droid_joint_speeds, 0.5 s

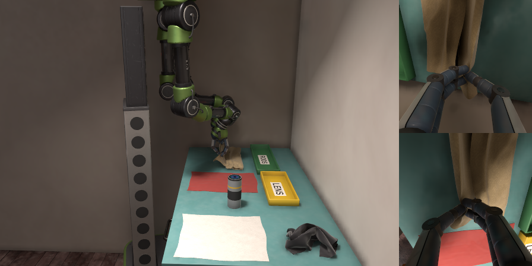R joints -35 -3 85 27 -104 51, 319 -5 864, 9 -2 -100, 96 -25 9, 0, tips 0 -8 145, 12 2 147, -12 4 147. L joints -9 -8 91 -3 -114 -6, 368 176 870, 16 -4 -99, -95 25 -16, 0, tips 0 8 144, 12 -3 146, -12 -3 146. Torso joints 812. Base. Camera -136 -1674 1491, 19 94 -28, 98 -20 -1

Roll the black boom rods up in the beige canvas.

[0.08, 0.07, -0.05, -0.04, -0.04, -0.07, 1.00, 0.000, 0.000, 0.000, 0.000, 0.000, 0.000, 0.000, 0.000, 0.000, -0.01, 0.12, -0.11, 0.01, 0.00, 0.02, 1.00, 0.000, 0.000, 0.000, 0.000, 0.000, 0.000, 0.000, 0.000, 0.000, 0.000, 0.000, 0.000, 0.000]
